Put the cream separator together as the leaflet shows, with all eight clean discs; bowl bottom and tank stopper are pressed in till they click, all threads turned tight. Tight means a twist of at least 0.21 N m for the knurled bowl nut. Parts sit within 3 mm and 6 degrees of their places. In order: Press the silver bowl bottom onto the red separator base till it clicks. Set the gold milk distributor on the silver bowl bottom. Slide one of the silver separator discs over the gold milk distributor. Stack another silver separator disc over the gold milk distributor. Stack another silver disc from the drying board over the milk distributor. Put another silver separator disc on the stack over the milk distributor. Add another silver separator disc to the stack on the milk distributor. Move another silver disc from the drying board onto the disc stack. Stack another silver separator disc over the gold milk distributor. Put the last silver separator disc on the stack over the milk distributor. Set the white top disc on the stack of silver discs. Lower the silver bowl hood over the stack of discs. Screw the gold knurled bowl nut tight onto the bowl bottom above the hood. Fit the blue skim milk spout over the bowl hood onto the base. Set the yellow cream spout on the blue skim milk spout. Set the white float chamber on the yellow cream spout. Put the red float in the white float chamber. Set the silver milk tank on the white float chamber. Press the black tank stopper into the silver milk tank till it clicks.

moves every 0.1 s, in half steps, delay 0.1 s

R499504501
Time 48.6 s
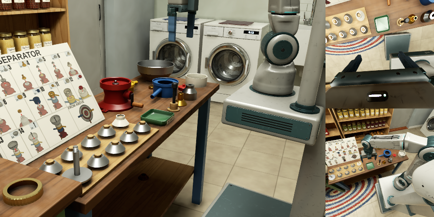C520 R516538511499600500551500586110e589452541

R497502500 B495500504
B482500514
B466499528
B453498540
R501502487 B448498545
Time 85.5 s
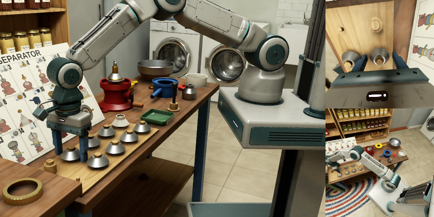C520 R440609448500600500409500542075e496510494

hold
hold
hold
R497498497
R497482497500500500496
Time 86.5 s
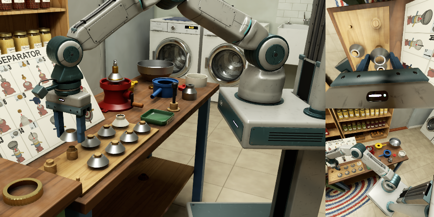C520 R441593453500600500409500542057e501499499

R510458616
R512466620
R513470621
R512470623
R512468623
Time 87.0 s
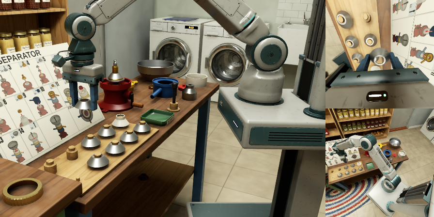C520 R445583484500600500409500542057e509485518

R512468623
R512468623
R512470623499500499500
R513470621
R513470621
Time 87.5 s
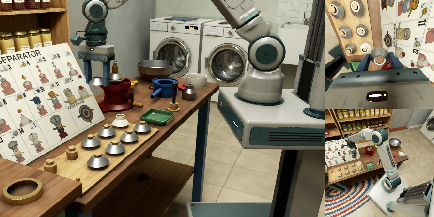C520 R449574516500600499409500542057e519476533

R512468623e564464551
R512468623
R513470624
R513472618
R511482606
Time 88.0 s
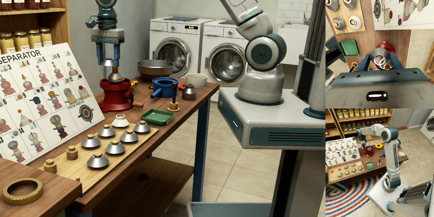C520 R454566548500600500409500542057e528473546

R507492589
R505504563
R503510542
R498510520
R496506507
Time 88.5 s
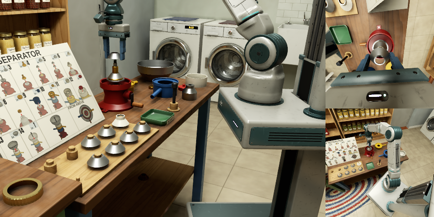C520 R456565563500600500409500542057e530474552

hold
hold
R497518500
R497534500
R497552500
R494562500
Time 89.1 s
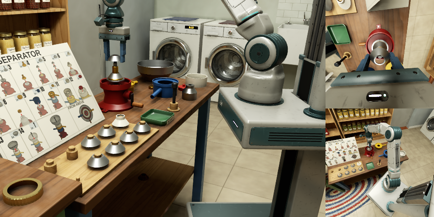C520 R456570563500600500409500542057e528476553

R497564500
R497558500
R497540500
R497526500
R497512500
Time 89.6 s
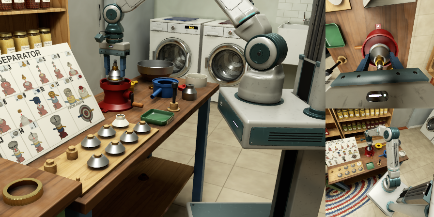C520 R455583563500600500409500542057e524480554

hold
hold
R497504500
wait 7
R497504500500500500517
hold
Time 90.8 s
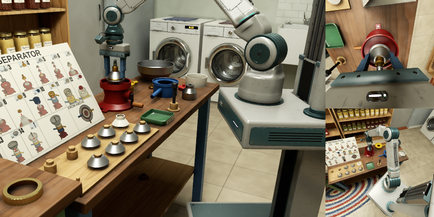C520 R456583563500600500409500542063e524480554

hold
hold
R496498499
R495482493
R496468480
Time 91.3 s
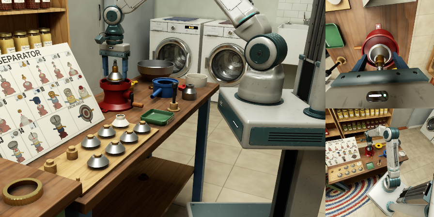C520 R455582563500600500409500542074e525480554

R498470448
R500484415
R499502387
R501518372
R502524365
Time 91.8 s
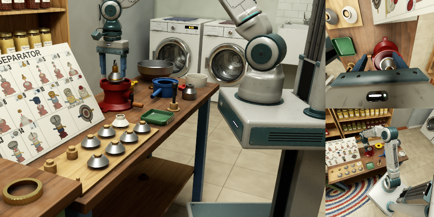C520 R456579540500600500409500542074e525475543

R500524364
R500524364
R500526364
R503526364
R503526364
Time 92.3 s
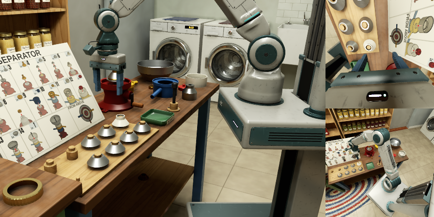C520 R457584504500600500409500542074e519476527

R502524365
R500524364
R500524364
R503526364
R503526364e497514431
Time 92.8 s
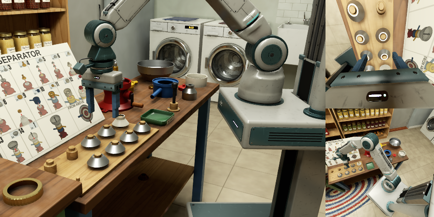C520 R459590469500600500409500542074e512482509

R502528365e496518429
R501536372501500501500e495524427
R502548389e497528431
R500564431e498526451
R497572473
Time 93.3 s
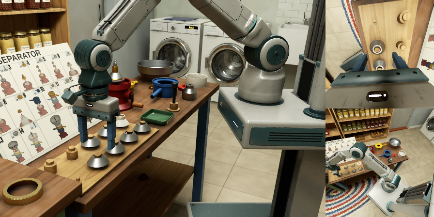C520 R460601440500600501409500542074e506495491

R496560496
R499540499
R499518499
R497508500
hold
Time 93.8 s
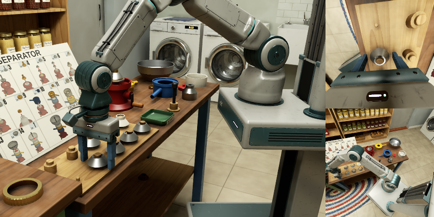C520 R460609440500600500409500542074e504500489

hold
R497502500500498500480
hold
hold
hold
R497498497
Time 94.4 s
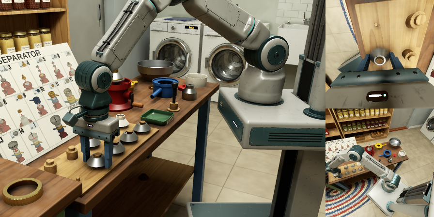C520 R460609440500600500409500541058e504500489

R497480497500502500496
R496456499
R496430504499500499500
R495416517
R494424558
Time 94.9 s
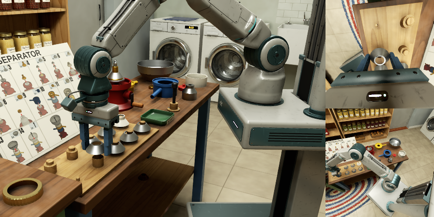C520 R459596441500600499409500542057e508492492

R493442598
R492458624
R492466629
R493472632
R493472632
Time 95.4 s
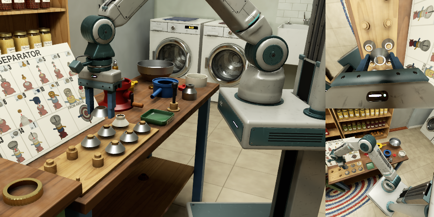C520 R459584471500600500409500542057e515479511

R491470631
R492470629
R491472631
R493470632
R493470632
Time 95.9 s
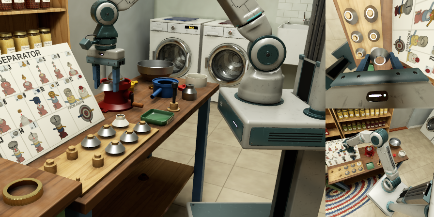C520 R457575506499600500409500542057e523472528

R493470632
R491472631
R491472631499500499500
R491472631e546482551
R492474629
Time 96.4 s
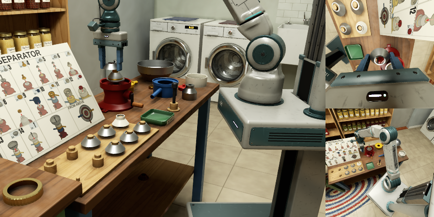C520 R456567540500600499409500542057e529471541

R494482615
R495492594
R494504567
R494512546
R496510523
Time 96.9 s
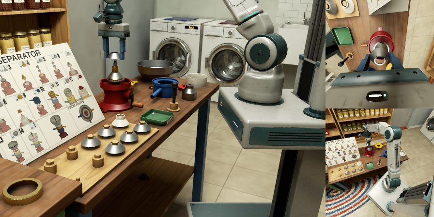C520 R455565562500600499409500541057e530474550

hold
hold
hold
R496518499
R496534499
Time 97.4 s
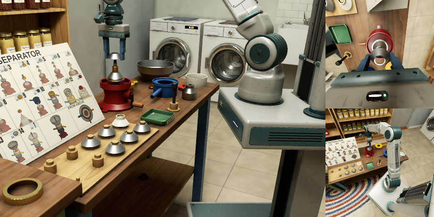C520 R455566563500600500409500542057e529474551

R497550500
R496558502
R497562500
R497558500
R497540500
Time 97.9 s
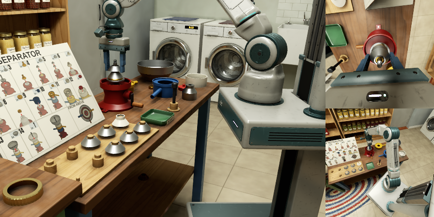C520 R455580563500600500409500542057e525479553

R497524500
hold
R497506500
hold
hold
R497504500
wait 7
R497504500500500500517
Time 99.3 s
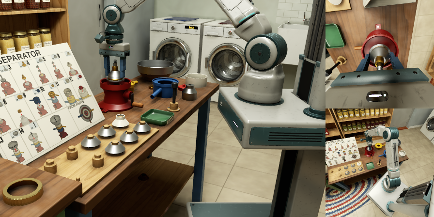C520 R455582563500600500409500542058e524480553

hold
hold
hold
R496498499
R496482496
R495468488
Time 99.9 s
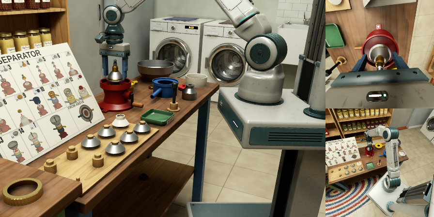C520 R455582563500600500409500542075e525479553

R493466459
R491478428
R490492400
R489504386
R488510377
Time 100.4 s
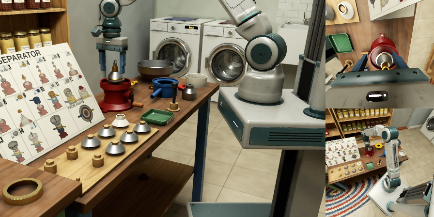C520 R454576546500600500409500542075e524475543

R489514376
R491522377
R488532380
R487538382500500500500
R490542382
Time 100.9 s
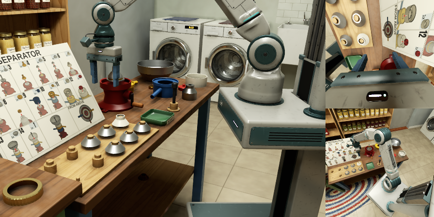C520 R452581515500600500409500542075e518477530

R491542383
R490542384500500500500
R488542383
R490546382
R490552390500500500500
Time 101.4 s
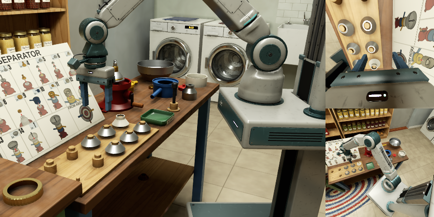C520 R450591484500600500409500542075e509485513

R491558407
R495566442
R496568475
R497556495
R496536499
